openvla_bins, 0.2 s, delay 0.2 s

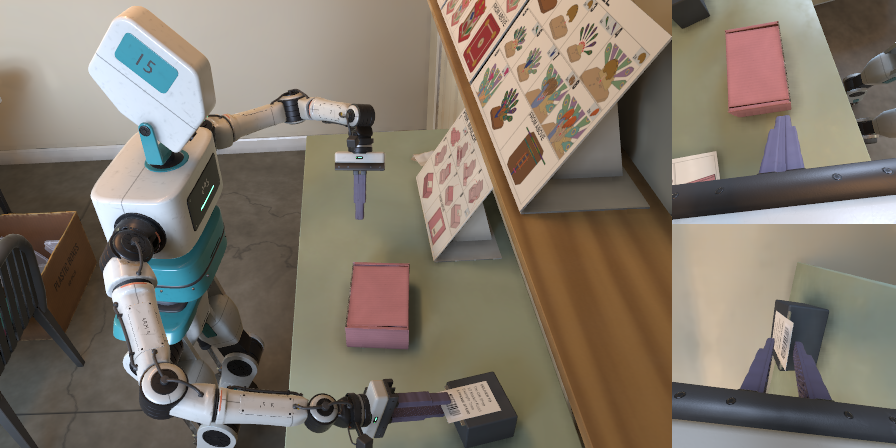R 217 374 1261, 95 2 30, -20 80 56, 30. L 63 -25 1619, 0 99 15, -99 -2 12, 0. Base. Camera 1171, -6 -78 -62

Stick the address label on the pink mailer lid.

128 128 128 128 128 128 0 128 128 128 128 128 128 0 128 128 128
